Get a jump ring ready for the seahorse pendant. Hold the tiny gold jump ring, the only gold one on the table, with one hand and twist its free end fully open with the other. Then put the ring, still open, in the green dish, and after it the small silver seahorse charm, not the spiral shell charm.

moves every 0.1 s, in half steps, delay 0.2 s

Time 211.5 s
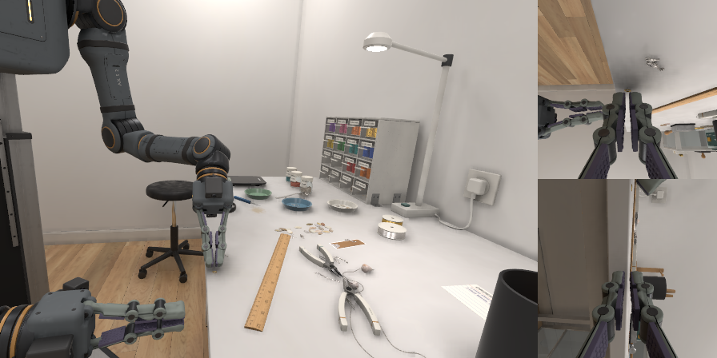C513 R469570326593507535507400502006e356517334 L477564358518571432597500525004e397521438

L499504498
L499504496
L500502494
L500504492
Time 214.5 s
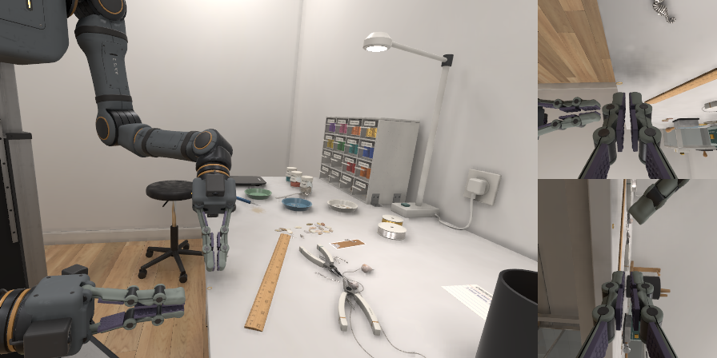C513 R469564326593507535507400502006e356512334 L479560350518571432597500525004e399515430

R498492501e502494499 L498492499
R498484501e502484499 L498482499e502484499
R498476499e502476499 L498476499e502476499
R498480501e504478499 L498480501e502480501
hold
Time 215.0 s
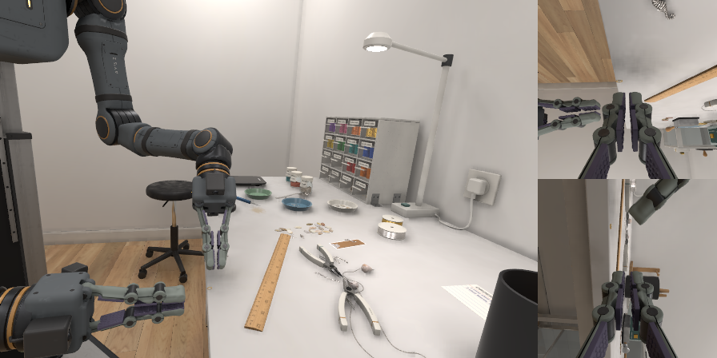C513 R469563326593507535507400502006e356511334 L479559350518571432597500525004e399514430

hold
R500496500
hold
hold
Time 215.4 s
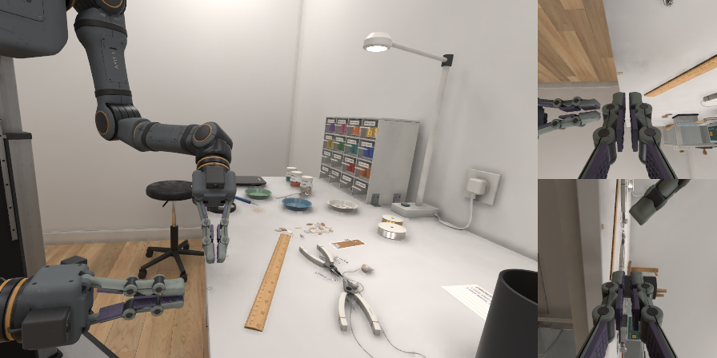C513 R469561326593507535507400502006e356509334 L479557350518571432597500525004e399512430

L498496499501502498507
L500498500505510491500
L504498501510522480500
L505498504517538467500
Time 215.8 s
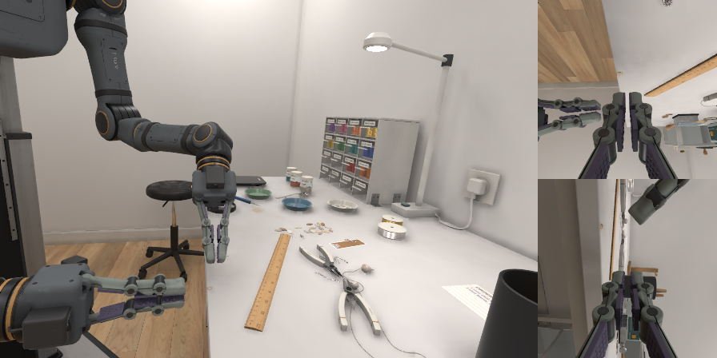C513 R469561326593507535507400502006e356509334 L479557350518571432597499524004e399512430

L507496504522552456500
L510496503529566448500
L508498502533576443500
L508498500533582441500
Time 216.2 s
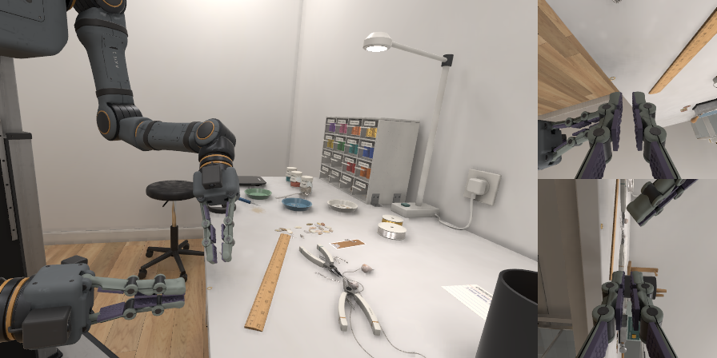C513 R469561326593507535507400502006e356509334 L481557350517575436597476497011e400511428

L507500498533586443500
L507500496532588445500
L505502495534590445500
L504502495533592449500
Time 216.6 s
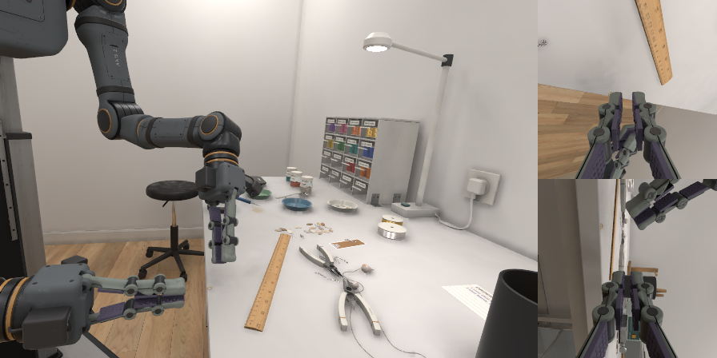C513 R469561326593507535507400502006e356509334 L482557350514582444567451444011e404510424

L502502494532594451500
L502502494531596455500
L502502494531598457500
L501502496530600459500
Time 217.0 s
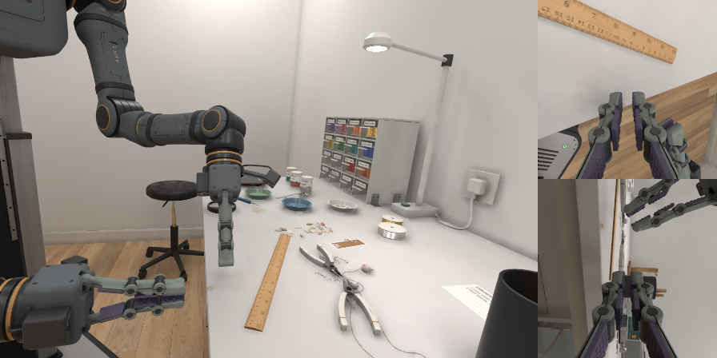C513 R469561326593507535507400502006e356509334 L483558349512588454506453412011e406509418

L502502494527600462500
L501502496528602466500
L502502494528602468500
L500502494527604470500
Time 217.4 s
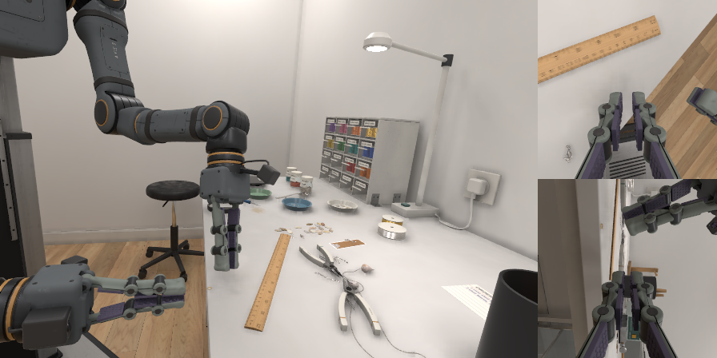C513 R469561326593507535507400502006e356509334 L484559348509593465441476423011e409506412

L500504494526604474500
L497504495525606478500
L498502493524606480500
L497502495521606483500
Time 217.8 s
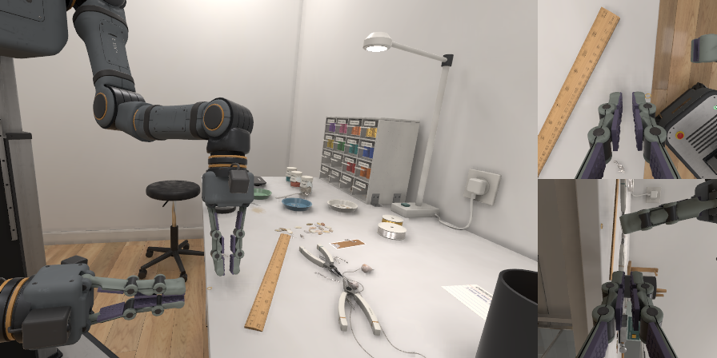C513 R469561326593507535507400502006e356509334 L484560347506597476403500475011e412503406

L495504495520602487500
L495504495519596491500
L493504496519590493500
L492502498516582494500
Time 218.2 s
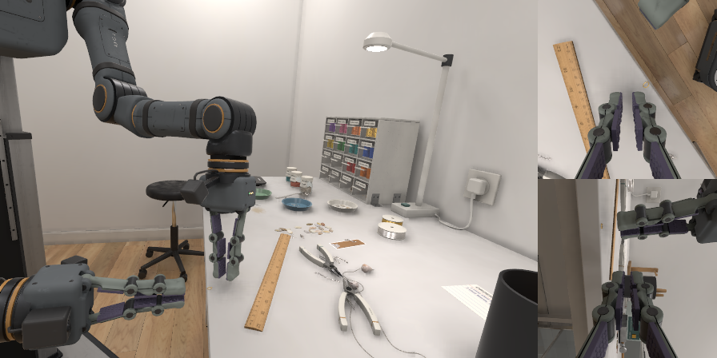C513 R469561326593507535507400502006e356509334 L484561346504599485406509534011e416500401

L492502498513574497500
L492502498511564499500
L492500500508554500500
L488502499506542500500
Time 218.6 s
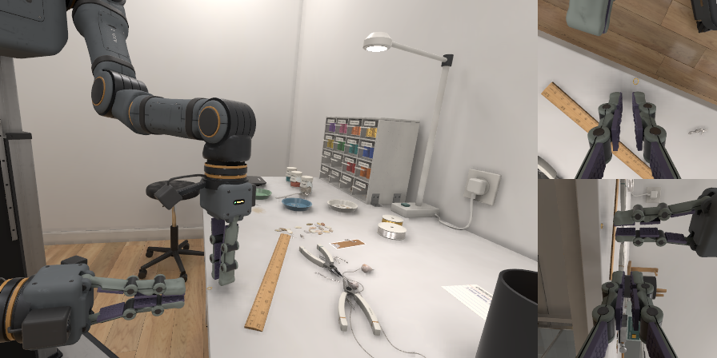C513 R469561326593507535507400502006e356509334 L483562345501600496442504582011e418497397

L484504498504530499500
L482506497502518501500
L480506497
L486504498
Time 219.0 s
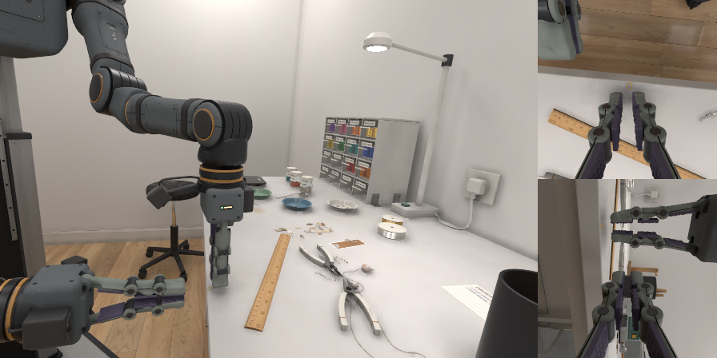C513 R469561326593507535507400502006e356509334 L481563344501600499465501594011e418496395

hold
hold
hold
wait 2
L499498502
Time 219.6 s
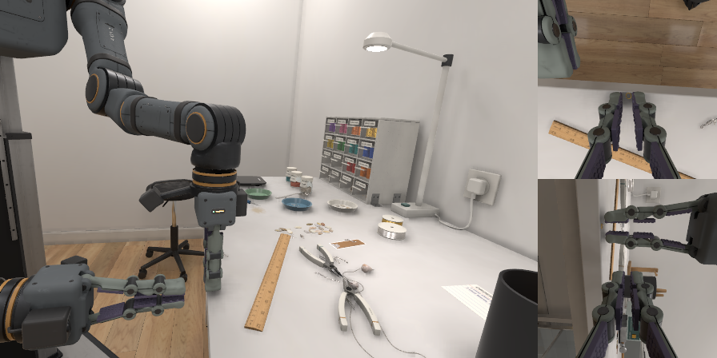C513 R469561326593507535507400502006e356509334 L479564344500600499467501594011e416496395

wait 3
L499498502
L500500500
L500502500
L500504500
hold
L500502500
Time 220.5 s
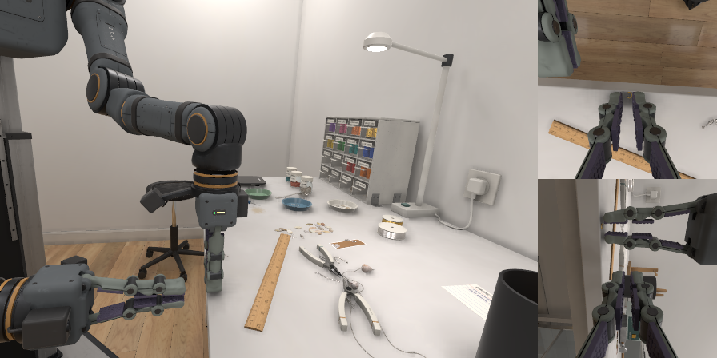C513 R469561326593507535507400502006e356509334 L480565344500600499467501594011e417496395

L500502500
L498502501
L498502501
hold
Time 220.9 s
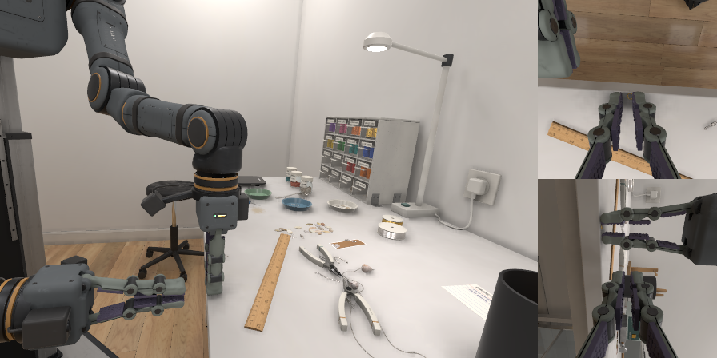C513 R469561326593507535507400502006e356509334 L480565343500600499467501594011e417495395

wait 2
L500500500
hold
L502500499
L503500497
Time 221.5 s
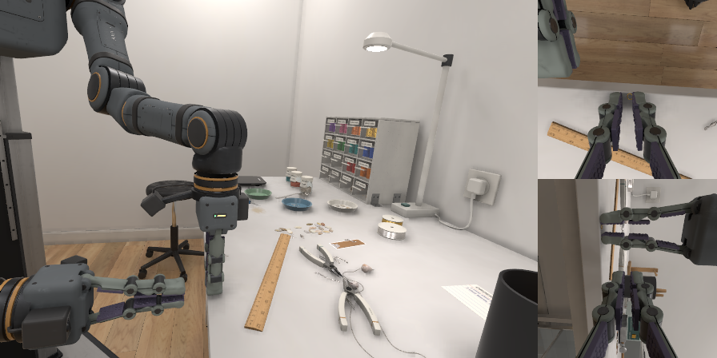C513 R469561326593507535507400502006e356509334 L480566343500600499467501594011e418495395

L504500495
hold
L501502496
L501502496501500498500
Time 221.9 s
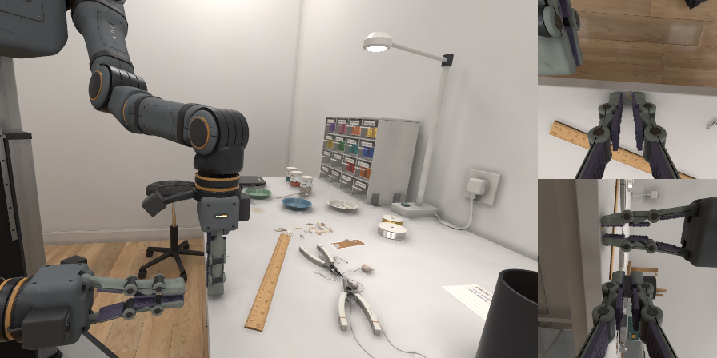C513 R469561326593507535507400502006e356509334 L480565343500600499467501594011e419494394

hold
hold
hold
L500502500
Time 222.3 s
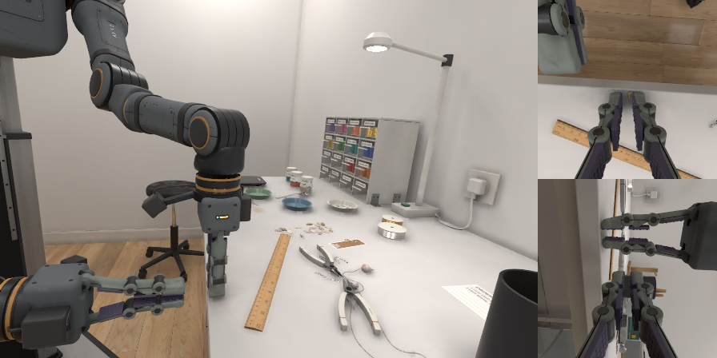C513 R469560326593507535507400502006e356509334 L481565342501600500467500594011e419493394

L501502498
L501502496
L501500496
L501500496
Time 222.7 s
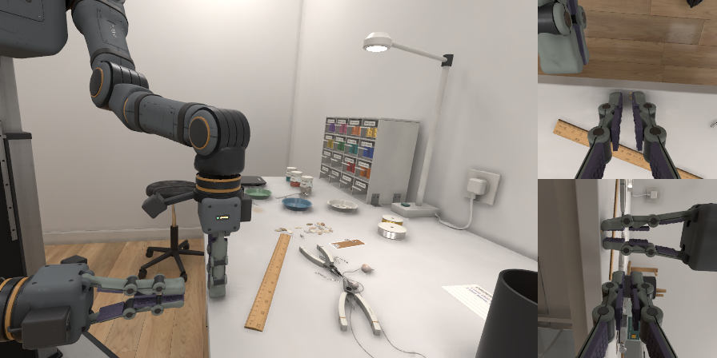C513 R469560326593507535507400502006e356509334 L481565342501600500467500594011e420493393

L501500496
hold
hold
hold
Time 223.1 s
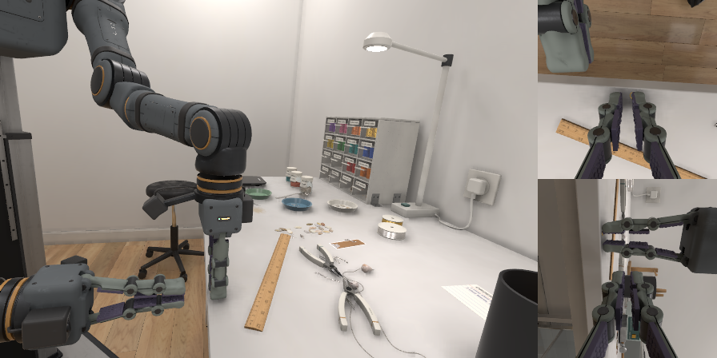C513 R469561326593507535507400502006e356509334 L482565341501600500467500594011e421492393

L500500494
L502500486500502500500
L504500478500504500500
L505500476
L504500478498504499500
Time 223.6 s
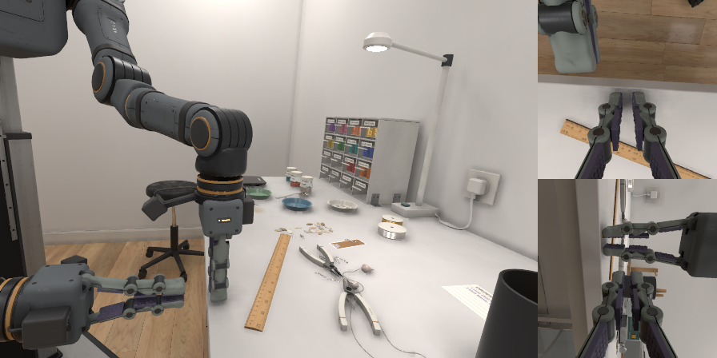C513 R469561326593507535507400502006e356509334 L482565339501600500467500595011e422491392

L501500482
L499500487
hold
hold
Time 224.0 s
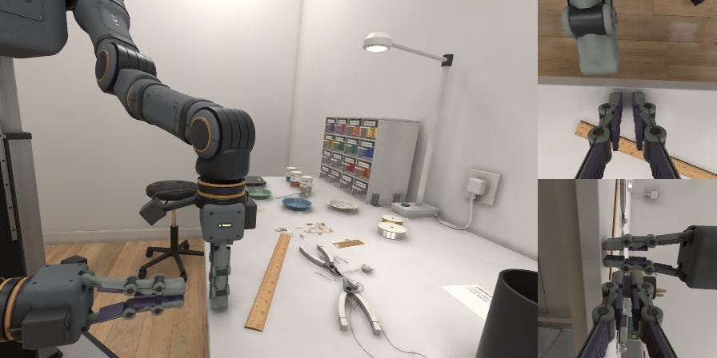C513 R469561326593507535507400502006e356509334 L483565335501600500469500595011e426486389

hold
hold
hold
L497498503
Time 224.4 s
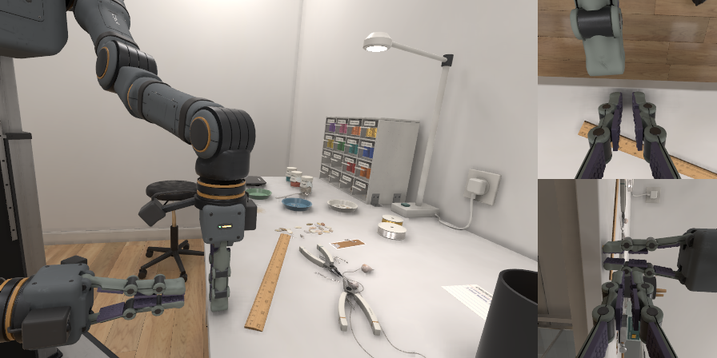C513 R469561326593507535507400502006e356509334 L483565335501600500470500595011e426485388

L497496503
L497494503
L497492503
L496490507
L494492513
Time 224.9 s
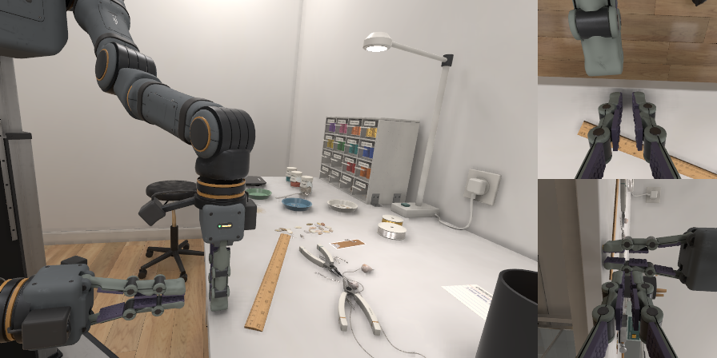C513 R469561326593507535507400502006e356509334 L483565335501600500469500595011e426485389

L494496515
L494498513
hold
hold
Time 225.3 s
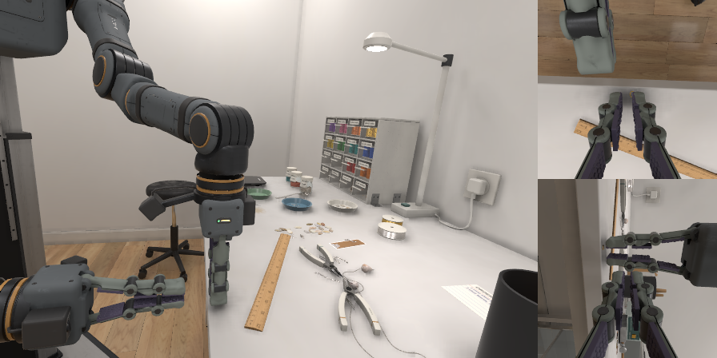C513 R469561326593507535507400502006e356509334 L483564336501600499470501595011e423488390

L497498503
hold
hold
L498500501
L498502499
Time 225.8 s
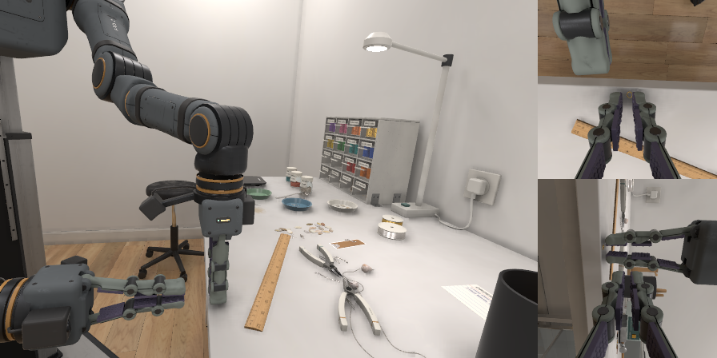C513 R469561326593507535507400502006e356509334 L482564337501600500469501595011e423489391

L498502499
L499502502
L499502502
hold
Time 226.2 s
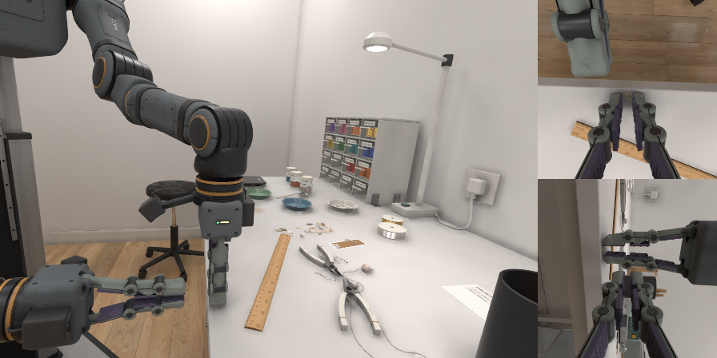C513 R469561326593507535507400502006e356509334 L482565337501600500469500595011e423489390

L499500498500502500500
L497500495
L498500493500504500500
L496500491
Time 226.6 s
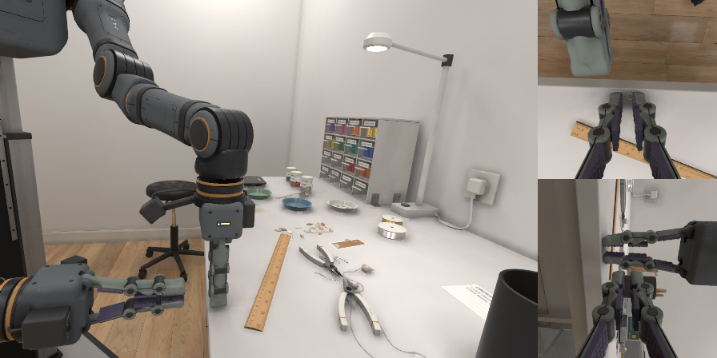C513 R469561326593507535507400502006e356509334 L483565337501600500470500595011e424488390

L497500489500504500500
L499500487500504500500
L499500489500504500500
L499500489
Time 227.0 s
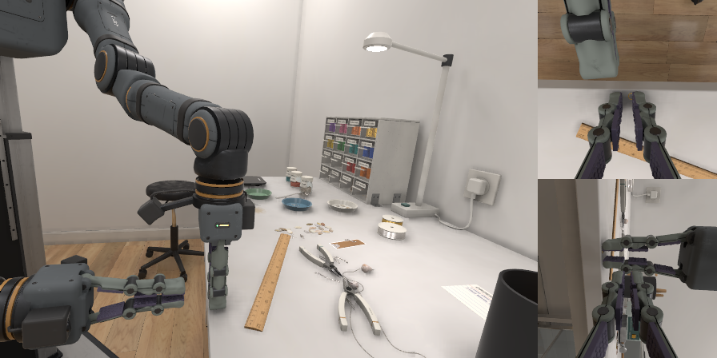C513 R469561326593507535507400502006e356509334 L483565335501600500472500596011e425486389

L499500489498504499500
L498500491
hold
hold
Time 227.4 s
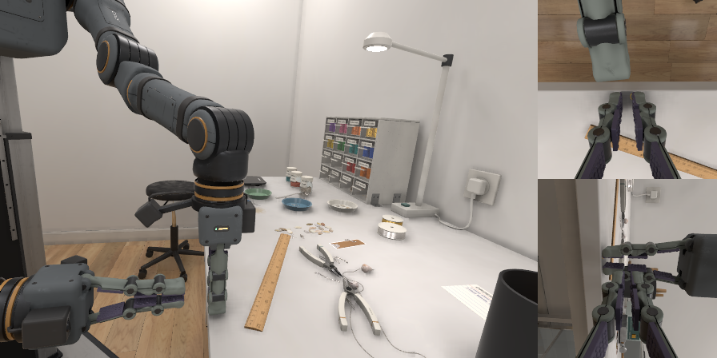C513 R469561326593507535507400502006e356509334 L483565333500600500474500596011e428482387

L498498501
L498496501
L497494503
L496490505
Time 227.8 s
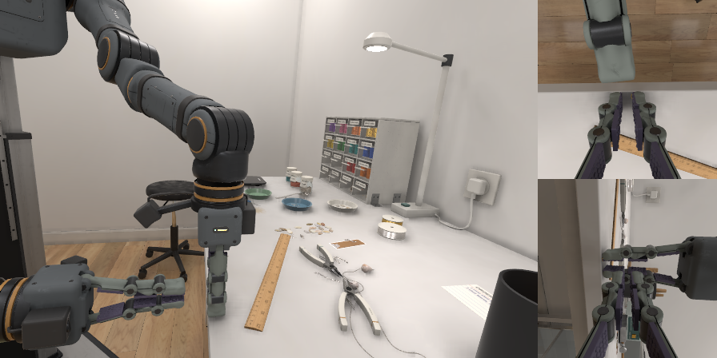C513 R469561326593507535507400502006e356509334 L483565332500600500475500597011e428481386

L495490509
L495492511
R498498501
hold
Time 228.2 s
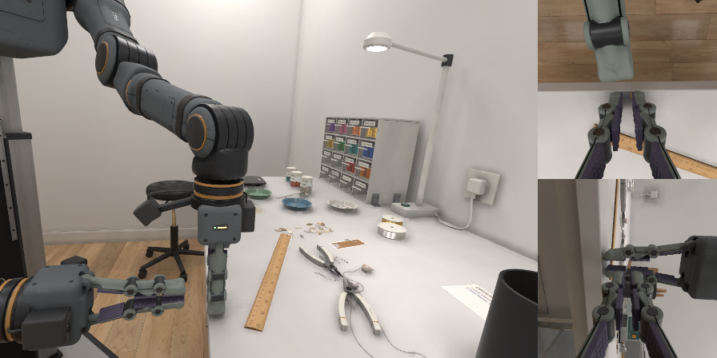C513 R469561326593507535507400502006e356509334 L483564332501600499475501597011e427483387

hold
hold
L498498501500488500500
L499498502500478500500
L500498500500472500500
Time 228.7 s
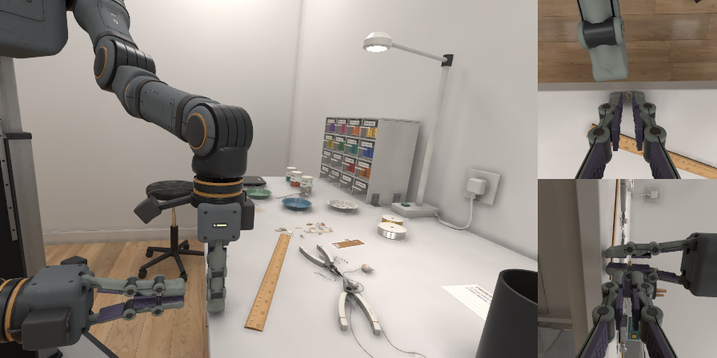C513 R469561326593507535507400502006e356509334 L483564333501600499475501597011e426485388

L500500500500474500500
L500500500500482500500
hold
L497500503
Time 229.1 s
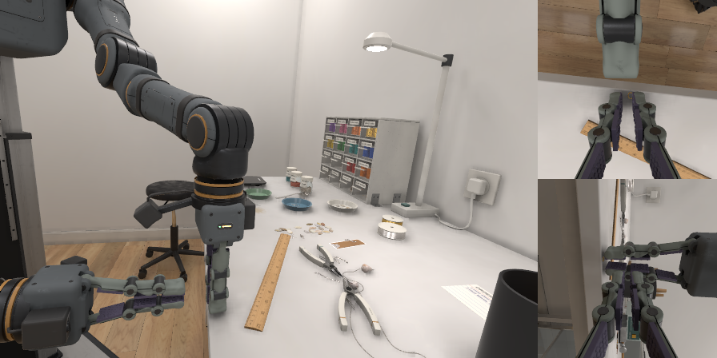C513 R469561326593507535507400502006e356509334 L483565333500600500461501592011e427483387

L497500503
L497502503
hold
hold
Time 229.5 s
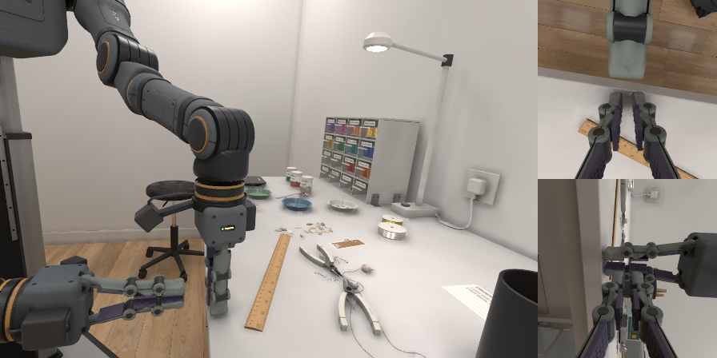C513 R469561326593507535507400502006e356509334 L483565333500600500457500590011e427482387

hold
L498500501500504500500
L496500501500510500500
L494500500500516500500
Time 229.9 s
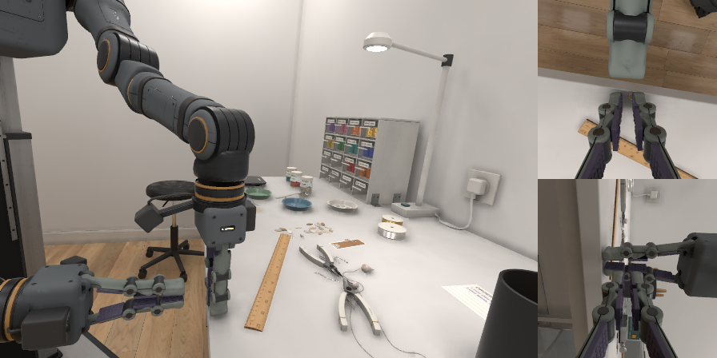C513 R469561326593507535507400502006e356509334 L483565333500600500457500590011e428482387

L494500500501518498500
L492500500500518500500
L492500498500518500500
L492500498498516499500
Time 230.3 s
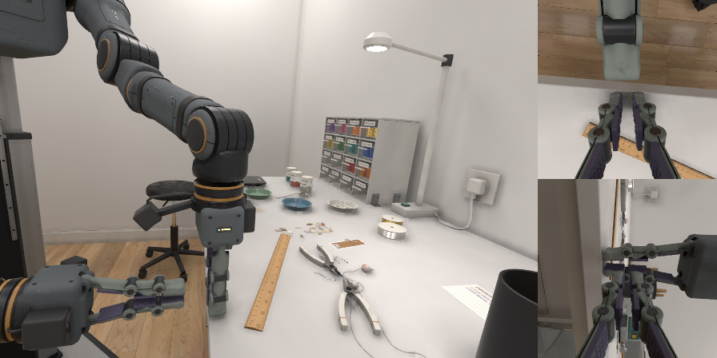C513 R469561326593507535507400502006e356509334 L483565332501600500466500594011e428481387

L492500500498514499500
L494500500500510500500
hold
L497500503500502500500
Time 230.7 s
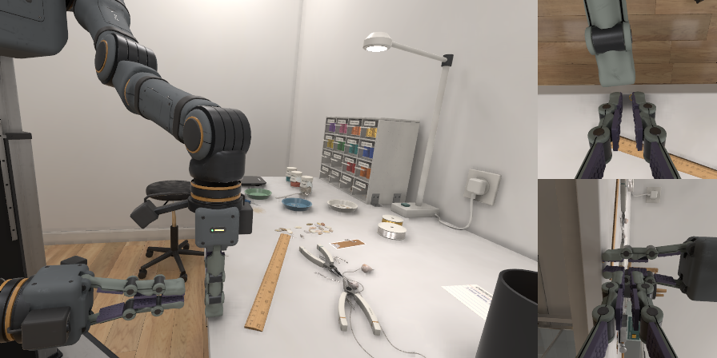C513 R469561326593507535507400502006e356509334 L482565332501600500475500597011e427482387

L497500503
hold
hold
hold
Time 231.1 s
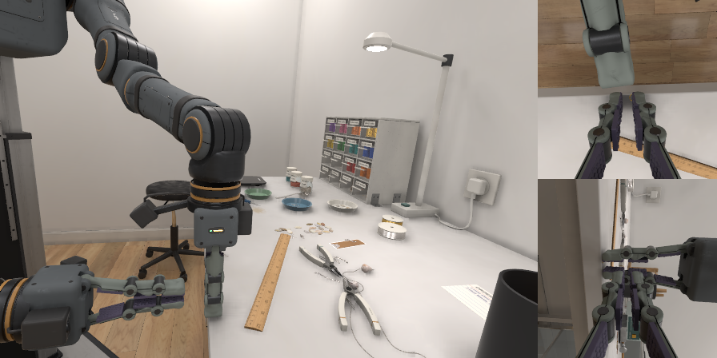C513 R469561326593507535507400502006e356509334 L482565332501600500477500597011e427482386

L496500501
hold
L494500500
hold
L494500500
hold
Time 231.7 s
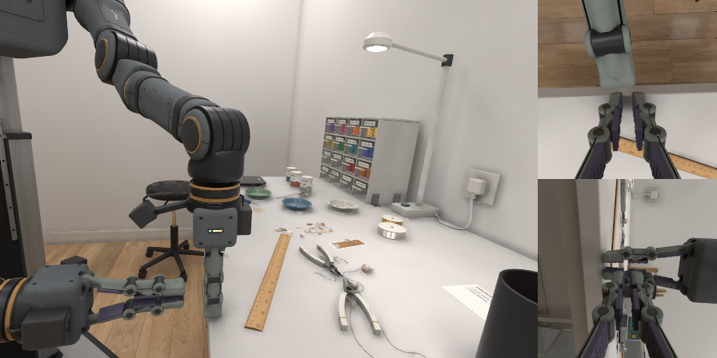C513 R469561326593507535507400502006e356509334 L482565331501600500477500597011e427482386

hold
hold
hold
L495500503
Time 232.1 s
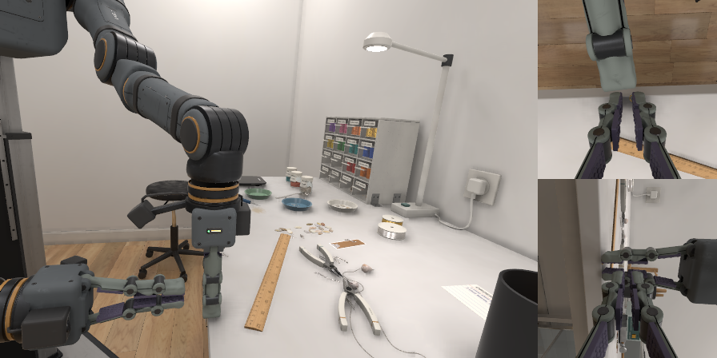C513 R469561326593507535507400502006e356509334 L482565331501600500477500597011e427482386

hold
hold
L496500501
hold
